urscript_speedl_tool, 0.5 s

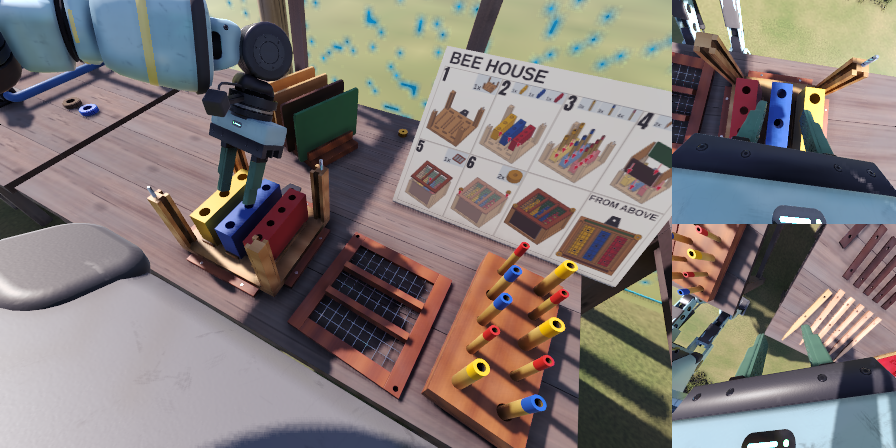R 475 179 26, 0 100 0, 96 0 27, 48. L -164 349 349, -29 83 -47, -83 2 55, 48. Base. Head 29 51. Camera 480, 0 78 62, 100 0 0

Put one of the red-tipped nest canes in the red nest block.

speedl(in_tool([0.000, 0.000, 0.000, 0.00, 0.00, 0.00]), a=5) # right
rq_move(143) # right
speedl(in_tool([0.003, -0.223, -0.011, -0.16, -0.26, 0.53]), a=5) # left
rq_move(145) # left
set_base([0.000, 0.000, 0.000])
set_head([0.00, 0.00])
